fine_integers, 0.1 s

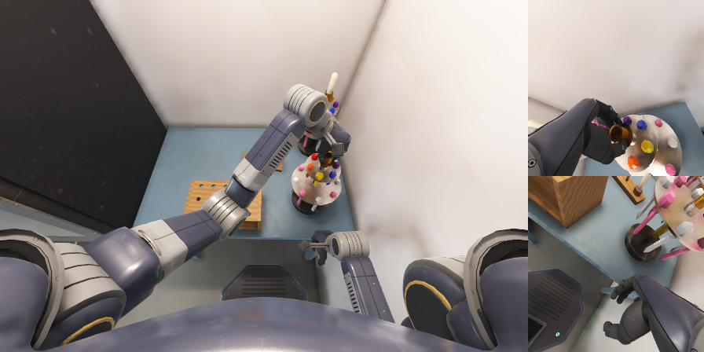R 213 -191 63, -42 1 -91, 91 0 -42, 41, tips 15 19 124, 24 75 126, 7 74 125, -10 40 66, -22 39 60. L 452 -193 316, 0 1 -100, -37 93 1, 24, tips 16 -28 124, 24 -67 126, 6 -67 126, -10 -41 58, -21 -40 53. Base. Head 0 59. Camera 100 -1 784, 52 0 -86, 0 -100 0
21257,-19081,6322,-19823,-19754,4297,4053,1512,1888,12440,2426,7460,12570,661,7423,12542,-985,4007,6589,-2151,3878,5967,45154,-19340,31614,-5888,30822,105,2403,1575,-2784,12425,2439,-6684,12567,589,-6692,12550,-957,-4080,5760,-2127,-4018,5257,0,0,0,-2,10276

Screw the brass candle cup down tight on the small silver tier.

21264,-19085,6317,-19824,-19754,4306,4065,1515,1838,12439,2423,7465,12567,656,7400,12531,-989,4014,6536,-2094,3887,5911,45175,-19340,31642,2017,31326,-35,905,1575,-4185,12025,2299,-5850,12363,598,-5916,12277,-1057,-4180,5660,-2096,-4034,5237,-2,-2,1,-5,10275
